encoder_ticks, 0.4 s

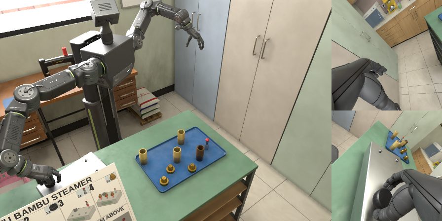R joints 78 109 -100 58 143 -81 -105, 204 -678 93, 0 0 -100, 73 68 0, 50, tips 13 8 105, 20 71 106, 5 71 106, -8 33 55, -18 33 50. L joints 26 118 -15 122 102 -54 27, 413 389 296, 0 0 -100, -100 0 0, 81, tips 13 10 103, 18 -89 104, 3 -90 105, -11 -90 102, -24 -88 86. Torso joints 734. Base. Camera 915 -991 929, -36 70 -62, 89 45 -2
2934,3291,906,2710,3671,1125,851,50,13,8,105,20,71,106,5,71,106,-8,33,55,-18,33,50,2349,3387,1876,3436,3213,1431,2353,81,13,10,103,18,-89,104,3,-90,105,-11,-90,102,-24,-88,86,734,0,0,2048

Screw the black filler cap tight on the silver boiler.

2933,3296,905,2717,3674,1137,865,39,13,14,105,20,65,106,5,62,106,-8,33,55,-18,33,49,2349,3387,1876,3436,3213,1430,2353,81,13,10,103,18,-89,104,3,-90,105,-11,-90,102,-24,-88,86,734,0,0,2048
